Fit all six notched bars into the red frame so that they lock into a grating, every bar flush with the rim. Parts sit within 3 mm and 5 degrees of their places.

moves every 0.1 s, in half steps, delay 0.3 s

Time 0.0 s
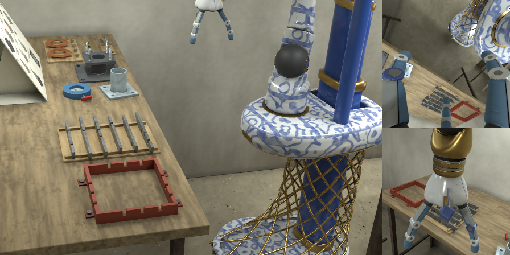C528 R523673745499600500542500409142t500418647i571541647m429541647e604608757

hold
B503502500
B511507500
B522514500
B531521500
B538526500
B542529500
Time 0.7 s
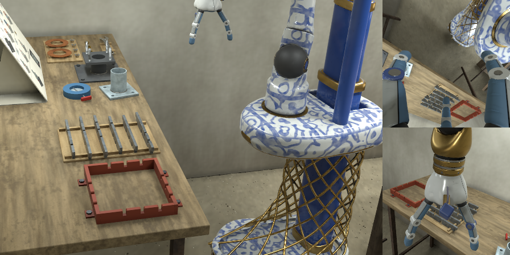C528 R522672743499600500542500409142t500418647i571541647m429541647e603608755

B544530500
B543528500
B537525500
B530520500
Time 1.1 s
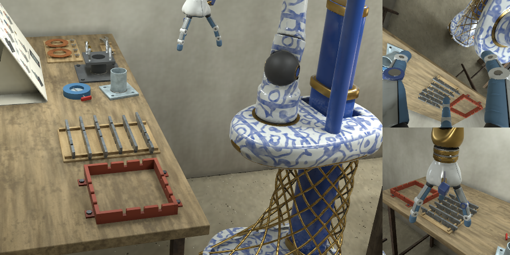C528 R511673725499600500542500409142t500418647i571541647m429541647e593608739

B520514500
B510506500
hold
hold
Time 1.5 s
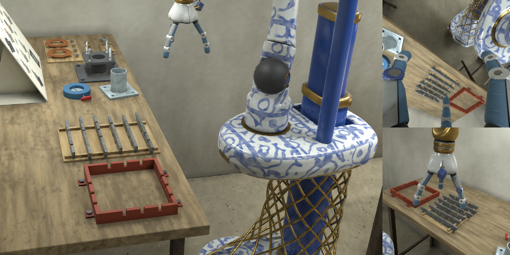C528 R501673709500600500542500409142t500418647i571541647m429541647e583608722

hold
hold
R491500493500506500500t500504500i496498500m504498500
R481500486500516500500t500510500i492495500m508495500
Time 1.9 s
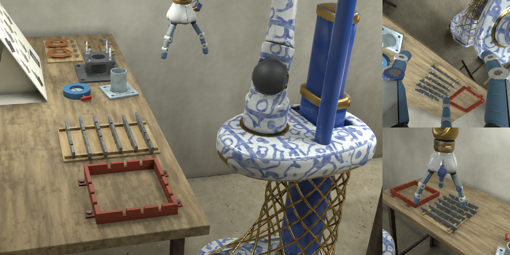C528 R501673709500600500542500409142t500418647i571541647m429541647e581608720

R466504475500528500500t500512500i490494500m510494500
R451512464500540500500t500510500i491495500m509495500
R440522455500550500500t500507500i491495500m509495500
R434532450500554500500t500505500i491495500m509495500
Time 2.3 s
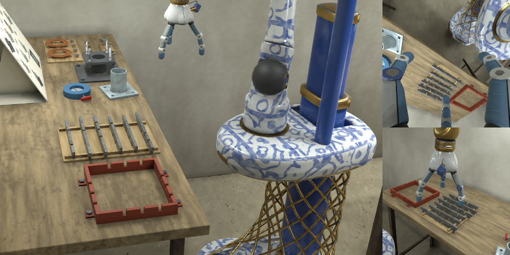C528 R498673706500600500534500406133t500426647i564537647m436537647e580607718

R432542448500556500500t500505500i491495500m509495500
R430550448502556502500t500506500i491495500m509495500
R428558450502558504500t500507500i491495500m509495500
R430566454500558502500t500508500i490494500m510494500
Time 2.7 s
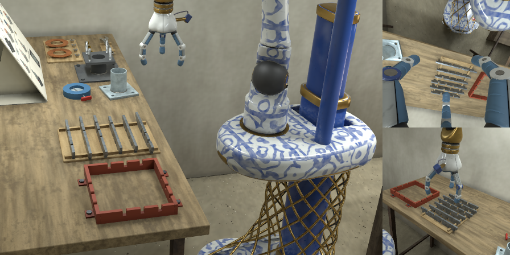C528 R485678697501600500498500400109t500435647i553531647m447531647e567601697

R430570452500558502500t500508500i490494500m510494500
R430572450500556502500t500508500i490494500m510494500
R430572448500556502500t500508500i490494500m510494500
R430570450498556502500t500508500i489494500m511494500
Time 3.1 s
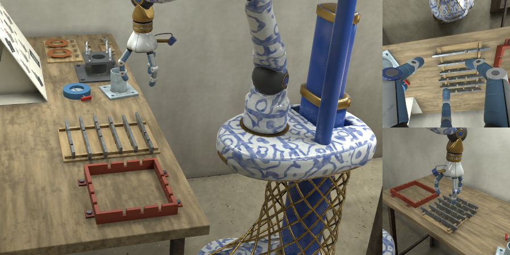C528 R471691686501600501458501409086t500444647i542524647m458524647e548607664

R430564448498558502500t500511499i489494499m511494499e436568450
R434556450500556502500t500512499i489493499m511493499e444570457
R438548452500552502500t500512500i495497500m505497500e451564468
R445538459498546504500t500512500i496497500m504498500e460554480
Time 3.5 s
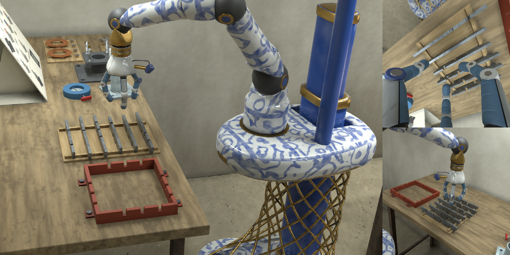C528 R456706674501600501425501434060t500455647i530517647m470517647e531620650

R460526470498534504500t500512500i497498500m503498500
R474516480498522502500t500502499i495497498m505497498
R487506491t500510496i483490493m517490493
R496502498t500504500i499500500m501500500
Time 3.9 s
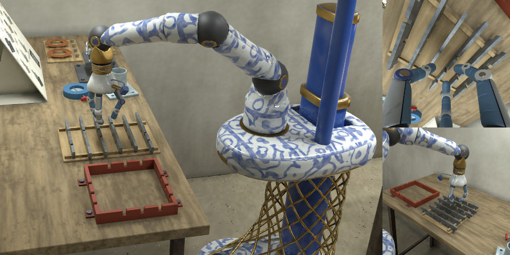C528 R444716665501600501406501466038t500470647i522513647m478513647e520634642

Rt500507499i494497498m505497498
R502498498500500500500t500496502i507505503m493504503
Rt500499501
R500500500
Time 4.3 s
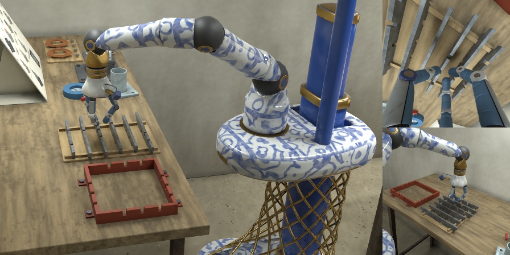C528 R441717663500600500404500472019t500478645i514508644m486508644e518638642

R500504502i503501501
R498520502500500502500
R498536500
R498538500
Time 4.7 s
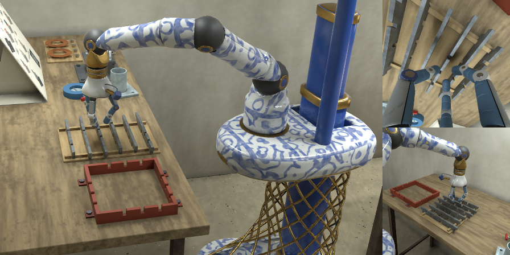C528 R441717663500600500404500472027t500478646i518511646m482511646e518638642

R500532500
R500526500
R502520500
R500512500
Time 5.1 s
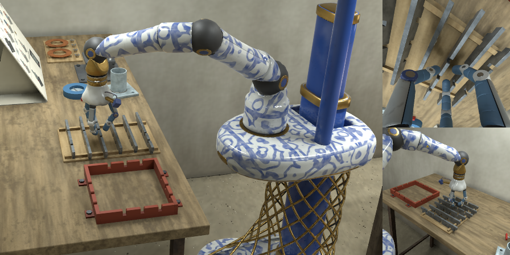C528 R441724663500600500404500472028t500478646i519511646m481511646e517639641

hold
hold
hold
Rt500504500i496498500m503498500
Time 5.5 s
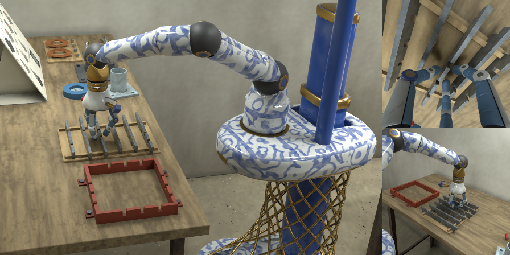C528 R441728663499600500404499472028t500478646i519511646m481511646e516641641

hold
Rt500504500i496498500m503498500
Rt500504500i496498500m504498500
Rt500504500i496498500
Rt500499500i496498500m504498500
Ri496498500m504498500
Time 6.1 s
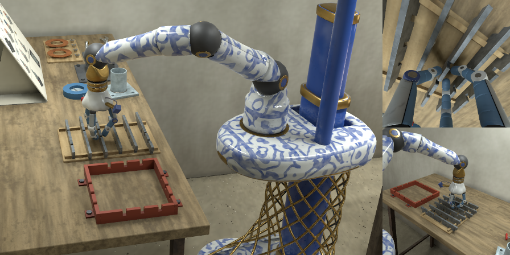C528 R441728663499600500404499472021t500482646i516509646m484509646e516641641

Ri496497500m504498500
Ri496497500m504498500
Ri496497500m504498500
Ri495497500m504498500
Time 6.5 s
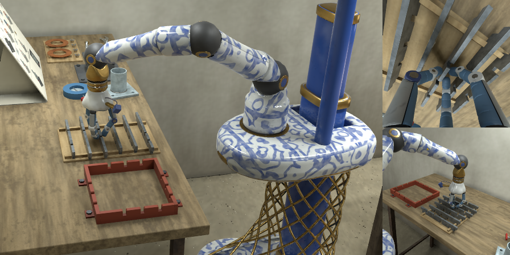C528 R441728663499600500404499472014t500482646i511507647m488507646e516641641

Ri495497500m504497500
Rm504497500
Rt500511496i486492491m513492492
Rt500521489i474485478m525486479
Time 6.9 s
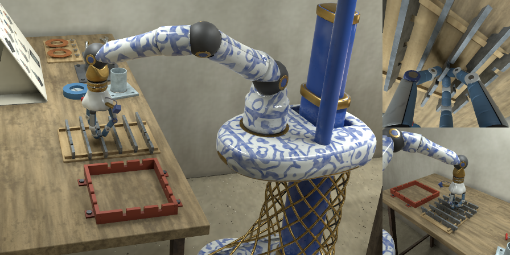C528 R441728663499600500404499472008t500481646i507504647m492505647e516641641

Rt500528482i466481465m533481466
R500494500t500527483m532482468
R500484500i467481467m532482469
R502468500e508492497
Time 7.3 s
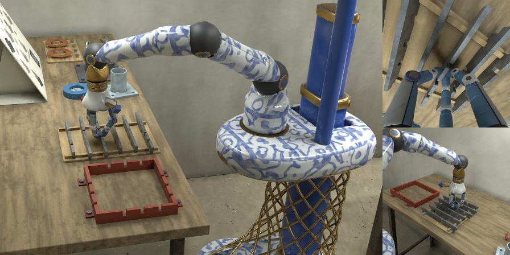C528 R441728663499600500404499472003t500484646i505502647m494503646e516641641

R502454500
R502442496500494500500
R505438490500484500500
R512448477500468500500
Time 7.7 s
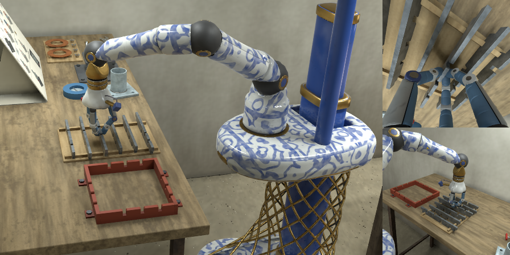C528 R441725663499600500404499472001t500484645i505502646m495502646e516640641

R517464463500450500500
R524478452500434498500e527478494
R527490444500424498500e527482492
R529496438498418498500e529480494
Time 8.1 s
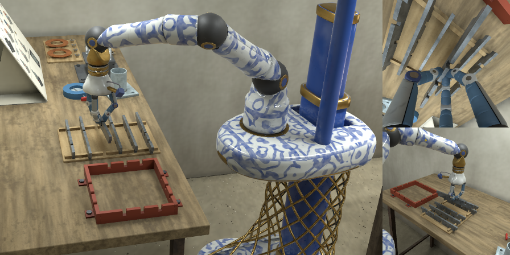C528 R442714660499600500408499460001t500484645i505502646m495502646e520635642

R529498440498418498500
R531498441500418496500
R531496439500418498500
R529496440500418498500
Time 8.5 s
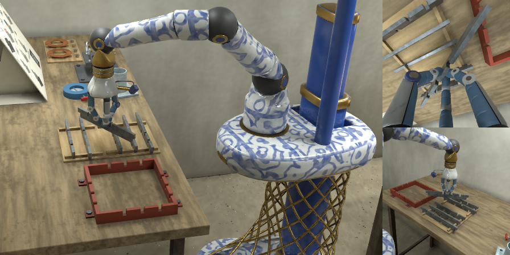C528 R448711649500600499442499419001t500484645i505502646m495502646e527630641

R529496440500418498500e521490494
R529498440500418498500
R531498440500418498500
R531498441500418498500
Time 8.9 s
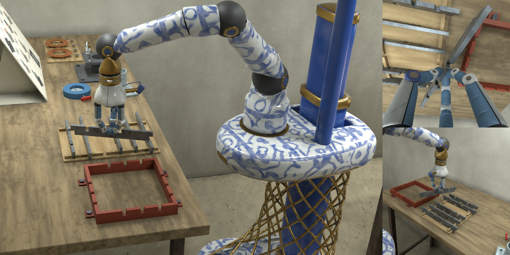C528 R455711636501600500500500400001t500484645i505502646m495502646e532626641

R529496438500418498500e517496493
R529498438502418500500
R531504441502418500500
R531510441500418500500
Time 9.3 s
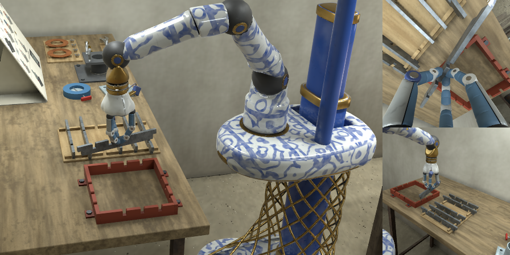C528 R461711623502600502557500418001t500484645i505502646m495502646e535624640

R529514440500418500500
R529514442502420500500e507506487
R527514448502428500500e507506487
R522512458500442500500e505504490
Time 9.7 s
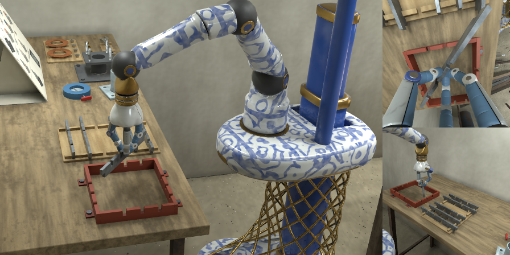C528 R468713610500600504594501466001t500484645i505502646m495502646e538623639

R514508473500460500500
R509502485500478500500
R505498494498492500500
hold
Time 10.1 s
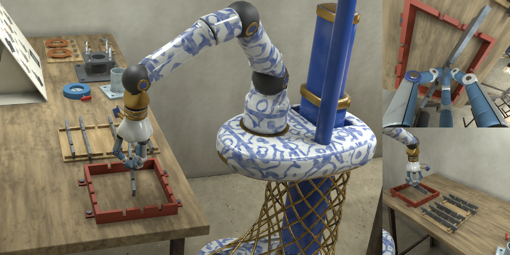C528 R474716599498600505598501518001t500484645i505502646m495502646e539625636

hold
hold
R500508500500500498500
R500518500502500496500
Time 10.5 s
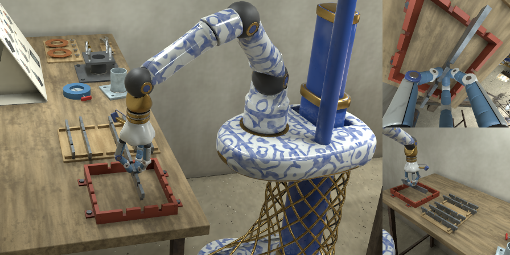C528 R475717597497600504596501528001t500484645i505502646m495502646e540625636

R498524500
R500524500
R502522500
R500520500
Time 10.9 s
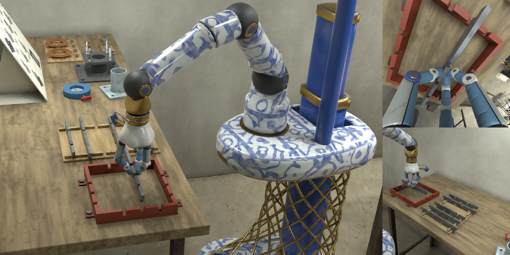C528 R475719597499600505596500528001t500484645i505502646m495502646e538626636

R500514498e492504503
R502508496e489500507
R502508498e494500503
R502512500e496504498
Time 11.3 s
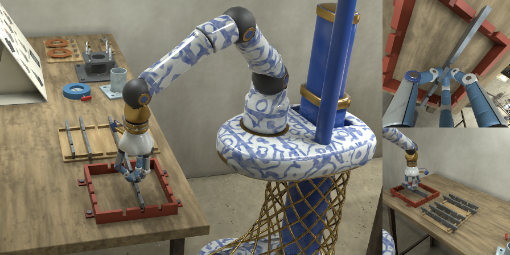C528 R475725597499600505596499528001t500484645i505502646m495502646e537628634

R500512502e496506498
R498510504e496504498
R500506504
R500500502
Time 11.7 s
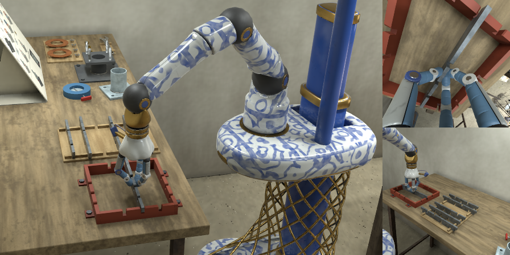C528 R475728596499600505596499528001t500484645i505502646m495502646e535629635

hold
R500498500
R500500500t500510494i481490485m517491487
Rt500486499i504503500m496503501
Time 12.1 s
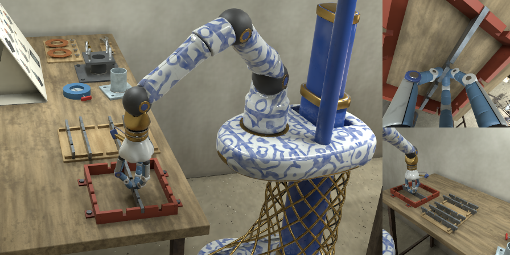C528 R475729597499600505596499528001t500484645i505502646m495502646e535629634

Rt500489498m497503501
Rt500488498
Rt500496501
Rt500501502
Rt500504503
hold
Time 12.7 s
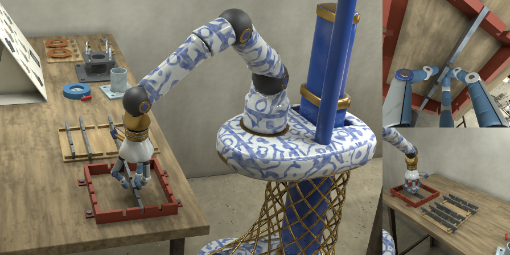C528 R475729597499600505596499528014t500473643i508504646m492505646e535629634

Rt500502501
hold
hold
R502486500t500504500i509505500m490505500
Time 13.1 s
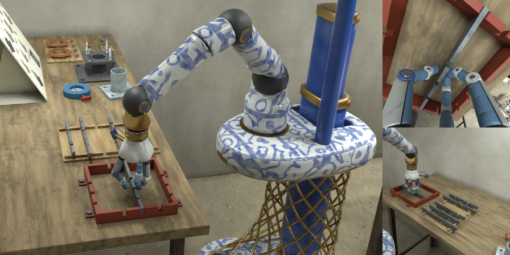C528 R475729597499600505596499528014t500474646i509505646m492505647e535629634

R502472500t500502500i511506500m488506500
R502460502
R500456502500502500500m495503500
R493456507500510500500
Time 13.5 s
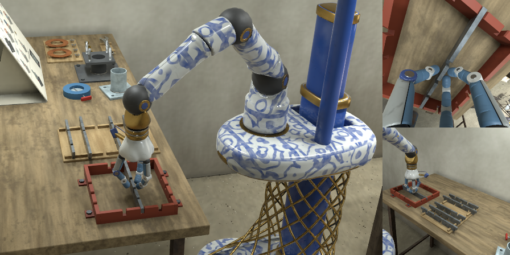C528 R475728597499600505596499528018t500477646i512507646m488507646e535629635

R487462515500522500500
R473474528498540500500
R464484541498558500500
R455492552500572500500e484510501
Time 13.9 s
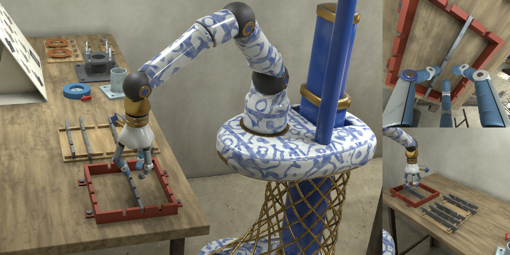C528 R474719598499600505597500523029t500477646i519511646m481511646e537625637

R451496556500578500500e480514498
R449498558498582500500e476514502
R449500560498582500500
R449500558500582502500
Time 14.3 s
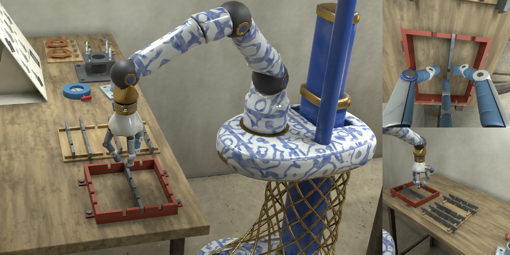C528 R466716607501600504598500478029t500477646i519511646m481511646e534626639

R449500558500584502500
R449500558500582502500
R449500558500582502500
R449500558500582502500e467526505
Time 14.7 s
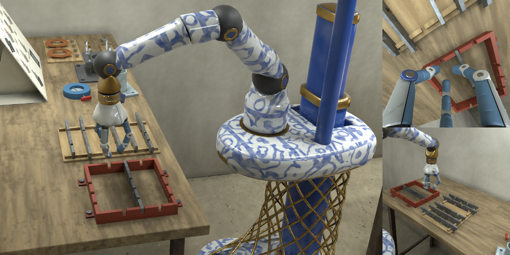C528 R455715619502600501567499426029t500477646i519511646m481511646e529629640

R449500558500582502500e467530505
R449500558500582502500e465530509
R449500560502582502500
R449502560502582502500
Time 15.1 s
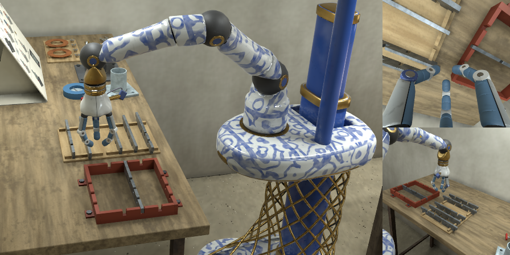C528 R443715631502600500512499401029t500477646i519511646m481511646e522633642

R451506558500582502500
R449510558500584502500
R451514556502582502500
R453514552502576502500
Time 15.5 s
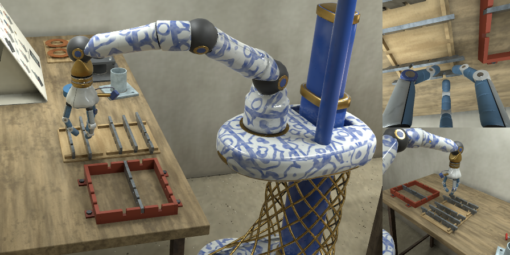C528 R432716644501600500453500412029t500477646i519511646m481511646e513640644

R460512547500566502500e466542527
R469510535500548502500
R480508520500532502500
R491502509500516502500
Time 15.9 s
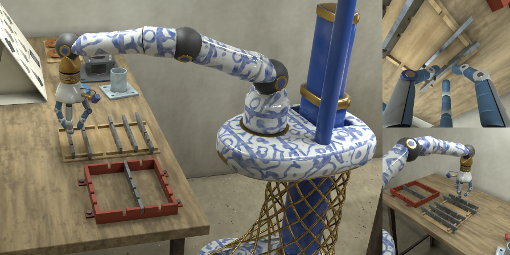C528 R422719655500600500412500453029t500477646i519511646m481511646e504649651

R498500504
hold
hold
R500512500
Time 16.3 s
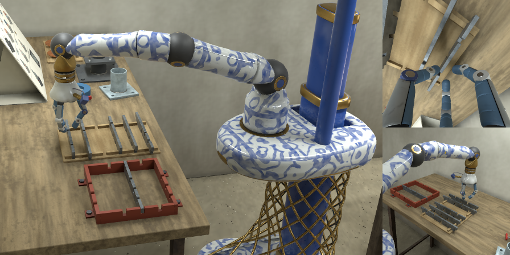C528 R418720659499600500404499472029t500477646i519511646m481511646e500654654

R500526500
R500532500
R500530500
R502518500
hold
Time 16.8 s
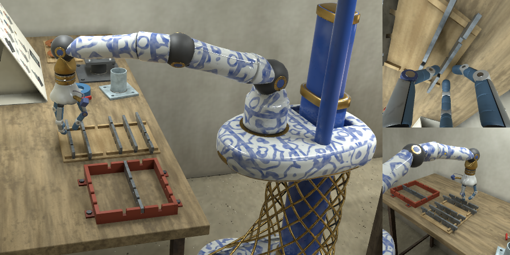C528 R418723659499600500404499471029t500477646i519511646m481511646e500655654

hold
hold
Rt500502500i498499500m502499500
R500500500t500504500i496498500m504498500
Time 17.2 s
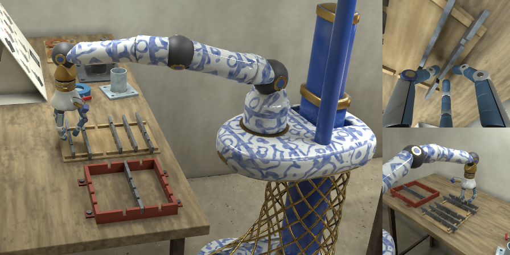C528 R418727659499600500404499471029t500477646i519511646m481511646e499656653

Rt500504500
Rt500504500i496498500m504498500
Rt500504500i496498500m504498500
Rt500504500i496498500m504498500
Rt500500501i496498500m504497500
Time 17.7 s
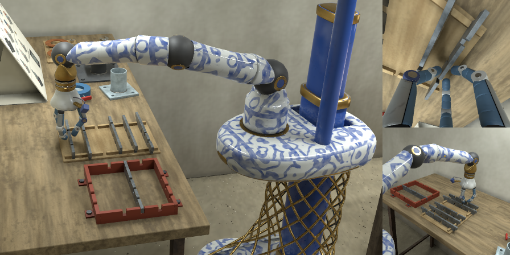C528 R418727659499600500404499471021t500481646i516509646m484509647e499656653

Rt500499500i496498500m504497500
Ri496497500m504497500
Ri496497500m505498500
Ri496497500m505497500
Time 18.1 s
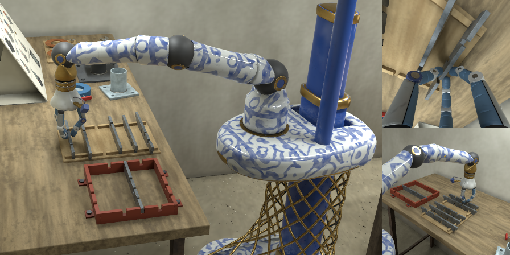C528 R418727659499600500404499471013t500483647i512507647m488507647e500656653

Ri495497500m505497500
Rt500502500i498499499m502499499
Rt500513494i486492490m514492490
Rt500523487i474485477m526485477
